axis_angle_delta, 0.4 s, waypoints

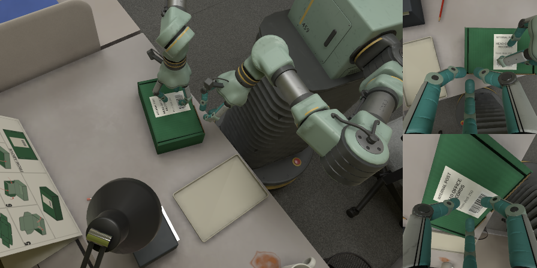R 540 -19 857, -1 8 -100, -100 6 2, 41, tips 0 -28 147, 26 15 147, -24 14 147. L 490 101 932, 48 -4 -87, 39 -89 26, 16, tips 0 16 146, 13 -8 146, -14 -8 147. Base. Camera 763 448 1660, -28 -36 -89, -91 39 13

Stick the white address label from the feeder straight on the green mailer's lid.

right position: -1.3 -0.1 -2.8; rotation: -0.98 -0.19 0.00 4.6; gripper: 4.1; thumb: 0.0 0.0 0.0; index: -0.2 -0.1 0.0; middle: 0.0 0.0 0.0
left position: 0.0 0.0 0.0; rotation: 0.95 0.31 0.04 0.1; gripper: 1.6; thumb: 0.0 0.0 0.0; index: 0.0 0.0 0.0; middle: 0.0 0.0 0.0
base: 0.0 0.0 0.0
